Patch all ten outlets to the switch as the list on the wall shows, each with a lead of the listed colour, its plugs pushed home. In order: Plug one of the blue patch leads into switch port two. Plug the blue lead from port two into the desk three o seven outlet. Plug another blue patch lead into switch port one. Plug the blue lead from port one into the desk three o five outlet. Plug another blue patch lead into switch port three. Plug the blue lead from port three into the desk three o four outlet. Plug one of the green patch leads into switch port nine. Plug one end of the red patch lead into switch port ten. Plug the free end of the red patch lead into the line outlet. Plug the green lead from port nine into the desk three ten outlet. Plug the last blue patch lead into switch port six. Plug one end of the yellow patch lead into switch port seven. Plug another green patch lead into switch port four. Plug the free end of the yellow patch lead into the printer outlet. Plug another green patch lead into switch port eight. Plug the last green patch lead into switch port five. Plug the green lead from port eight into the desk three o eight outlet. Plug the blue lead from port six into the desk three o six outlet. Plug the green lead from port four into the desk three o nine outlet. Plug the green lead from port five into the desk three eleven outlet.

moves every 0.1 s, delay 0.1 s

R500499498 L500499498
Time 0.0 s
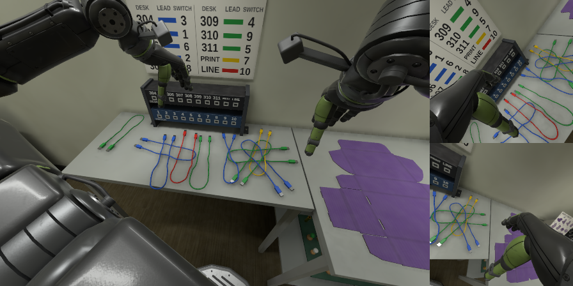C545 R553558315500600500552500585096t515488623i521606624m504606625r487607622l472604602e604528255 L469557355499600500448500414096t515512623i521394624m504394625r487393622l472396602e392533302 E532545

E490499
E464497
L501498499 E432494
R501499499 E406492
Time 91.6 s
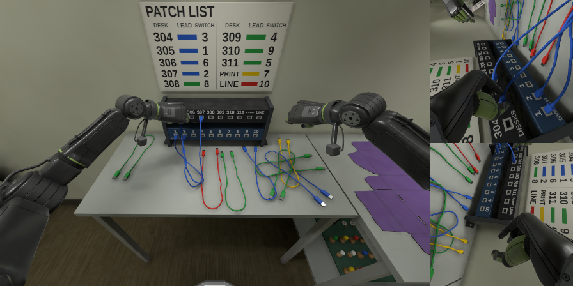C542 R574586371532571563411500545015t515525625i515567626m506543574r490540566l478539560e621573274 L460594389499565576400500498000t516463623i516441625m507456568r490460561l480461555e401581292 E500542

L499499507
L499499508m500500497r500499498l500499498
L499498508
L499499509t504461477m500500497r499499498
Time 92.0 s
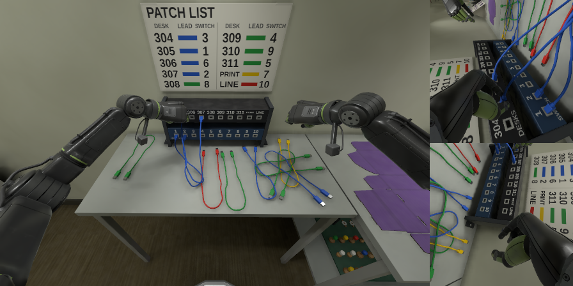C542 R574586372532571563411500545015t515525625i515567626m506543574r490540566l478539560e621573275 L460594390499565576400500499000t518463624i516441625m507456565r491460558l479460553e402581294 E500542

L499499509m500499498r499499499l500499499
L499499509
L499499509
Lr500499499l500499499
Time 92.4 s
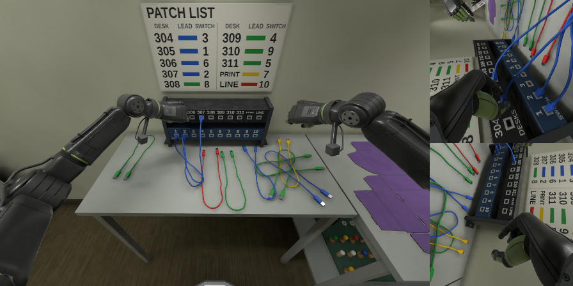C542 R574585372532571563411500545015t515525625i515567626m506543574r490540566l478539560e621573275 L460594390499565576400500499000t520462623i516441625m507455563r490459557l479459552e402580294 E500542

hold
hold
L500499500t500479491i504522491
L499497499t499500500i500501500r500500501l500501501
L499497500t501502500i500498500
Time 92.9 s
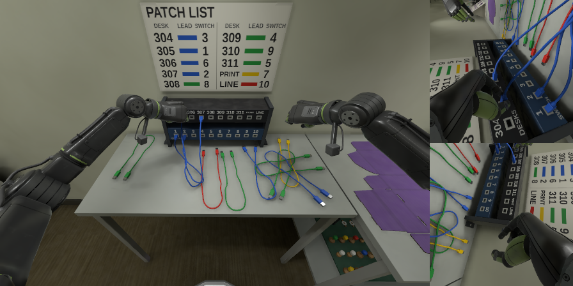C542 R574586372532571563411500545015t515525625i515567626m506543574r490540566l478539560e621573274 L460594389499565576400500499001t520463624i516440625m507455563r490458556l478458551e401581293 E500542

L499497499t500503500i500497500
L500498494
L500498487501500499500
L500499484
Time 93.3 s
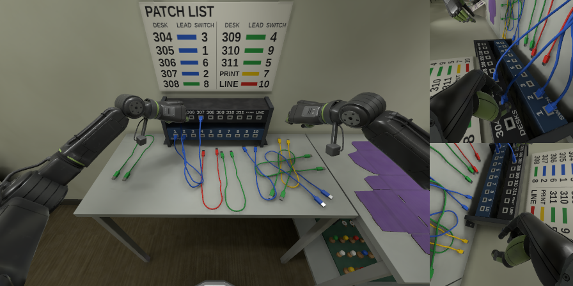C542 R574586371532571563411500545015t515525625i515567626m506543574r490540566l478539560e621573273 L460594386499564577400501498005t520466624i516437625m507455563r490458557l478459552e399581291 E500542

L500500485501500500500i500501500
L500499491t499502500m500500502r500501501l501500501
Lt498502501m500502504r500502503l501502503
Lt497502501i499500500m500501504r500501506l501502506
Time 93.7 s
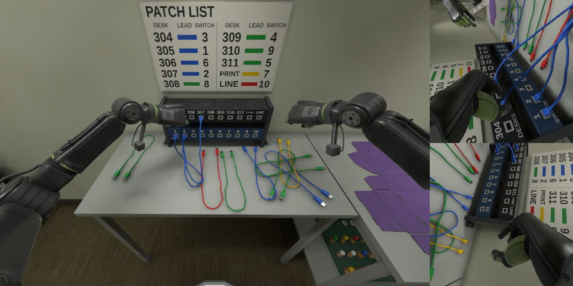C542 R574586371532571563411500545015t515525625i515567626m506543574r490540566l478539560e621573273 L460594383499564577400500498006t519467624i516438625m507456565r490459558l478460553e397582289 E500542

Lt497502501m500501507
Lt497496500i500505500m499500508r500500506l500500505
Lt498495500
Lt499495500i501505500
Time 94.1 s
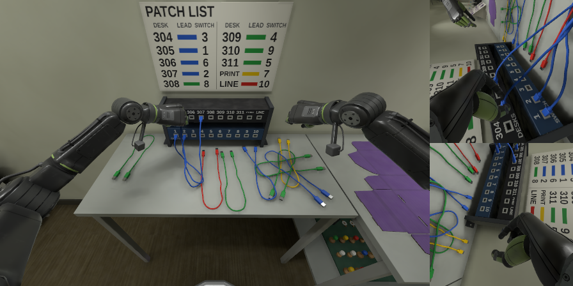C542 R574586371532571563411500545015t515525625i515567626m506543574r490540566l478539560e621573273 L460594383499564577400500498001t515465624i516442626m506457574r490460566l478461559e397582289 E500542

Lt500495500i501505500
Lt500495500i500502500
Lt500495500i500500499
Lt500499499i500503499
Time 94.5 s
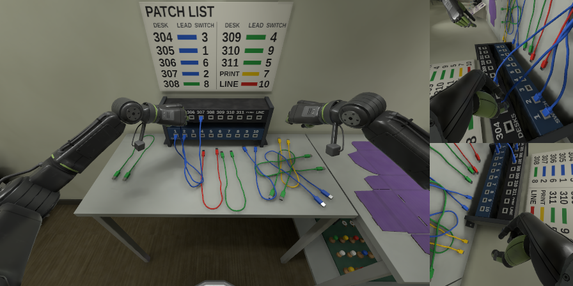C542 R574586371532571563411500545015t515525625i515567626m506543574r490540566l478539560e621573273 L460594383499564577400500498000t515462625i516443626m506457574r490460566l478461560e397582289 E500542

Lt501484493i503519493m500500498r500500498l501500499
Lt503470485i506533484m500500497r500500497l501500497
Lt505461477i509540475
Lm501500497r500500497
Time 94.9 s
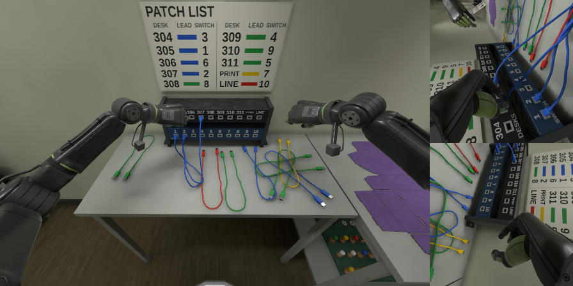C542 R574586371532571563411500545015t515525625i515567626m506543574r490540566l478539560e621573273 L460593383499564577400500498000t516461624i516446625m506456572r490460563l479461557e397582289 E500542

Lm501500497r500500497l501500497
Lm500500497
L498500500t505461477m500500497r500500497
Lm500500497r500500497l500500498
L498500500m500500497l500500498
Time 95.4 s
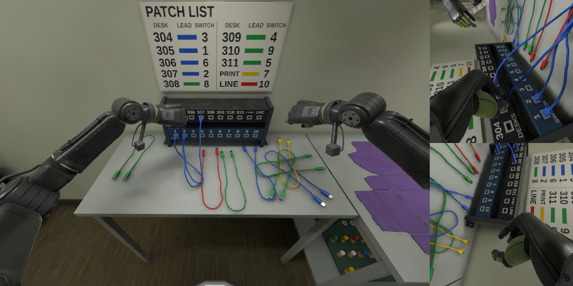C542 R574586371532571563411500545015t515525625i515567626m506543574r490540566l478539560e621573273 L460594383499564577400500498000t516461624i516446625m506456568r490460560l479461555e397582289 E500542

Lm500500497r500499498
Lm500500497l500499498
Lr499499499
L499500502m500499498r499499499
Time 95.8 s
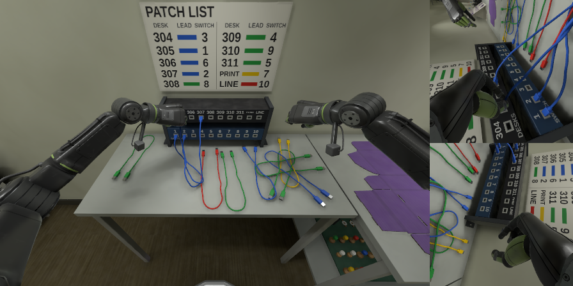C542 R574586371532571563411500545015t515525625i515567626m506543574r490540566l478539560e621573274 L460594383499564577400500498000t516461624i516446625m507456564r490459558l479460552e397582289 E500542

L499500505l500499499
L498500508r500499499
L497500511r500499499
L497499512l500499500
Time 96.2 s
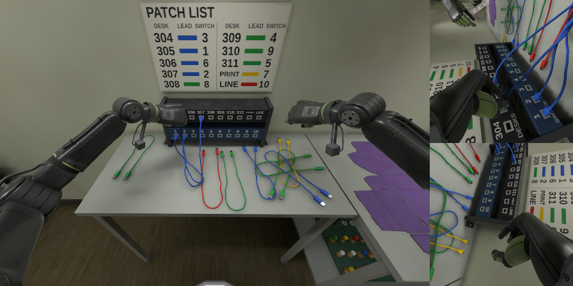C542 R574585372532571563411500545015t515525625i515567626m506543574r490540566l478539560e620573275 L460594385499564577400500499000t516461624i516446625m507455563r490458557l478459551e398582291 E500542

L497499514r500498499
L496500515
L497501514
L497501513
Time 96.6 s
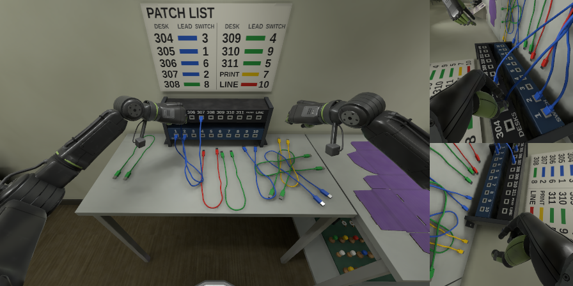C542 R574585372532571563411500545015t515525625i515567626m506543574r490540566l478539560e620573275 L460593387500565576400500499000t516461624i517446625m507455563r490457556l478458551e399581292 E500542

L497501513
hold
hold
hold
R501516500503494499500 L498501506t504465481i507535479m500500501r500500501
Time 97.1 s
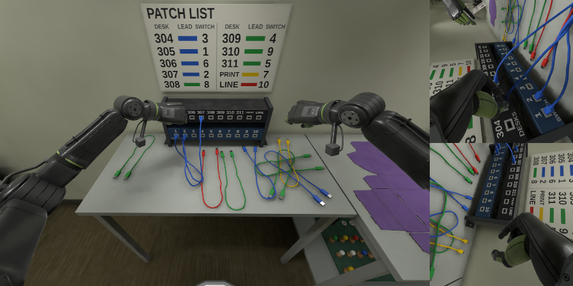C542 R574585372532571563411500545015t515525625i515567626m506543574r490540566l478539560e620573276 L460593387500565576400500499000t516461624i517446625m507455563r490457556l478458551e399581293 E500542

R503532498506489498500 L498500500t501483492i503517491m500502503r500501502l500500502
R505540496507487497500 L499500500t500505499i500495499m500500506r500501505l501502504
R504540494507487497500 L499497499t499513500i498487500m500501506r500502505l501503507
R504539492507487498500 L498485486501498500500t499515501i498485500m500500505r500501504
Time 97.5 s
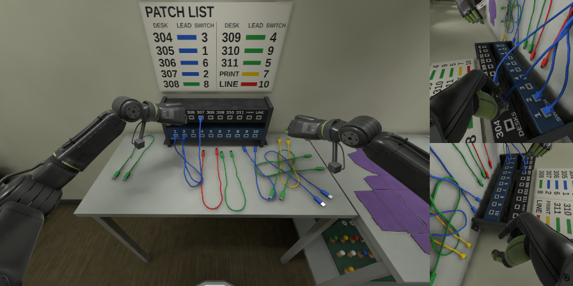C542 R575601370522563575404500528015t515525625i515567626m506543574r490540566l478539560e625576264 L459593385499564577400500498000t516464623i516442624m507456568r490458560l479460555e398581289 E500542

R503534492507488498500 L494475472500496500500m500500502
R502519494505493499500 L479478472499492499500t500504500i500496500m500500502r500500502l500500502
R500505498 L465489481497488499500m500500502r500500502
R499500500500499499500 L457498489497486499500t500499500i500502500
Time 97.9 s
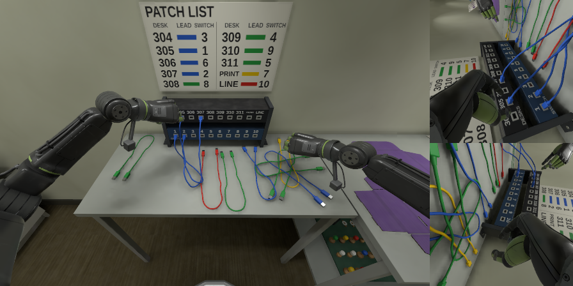C542 R576611368514557581402499518015t515525625i515567626m506543574r490540566l478539560e626578260 L451585375490565575401500486016t515475624i515431625m507456571r490459563l478461559e389578283 E500542

L456502493497485499500m500500502r500500502
L456502494497485499500i500501500m500500502
L456501493497485499500
L459502493497485500500r500501501
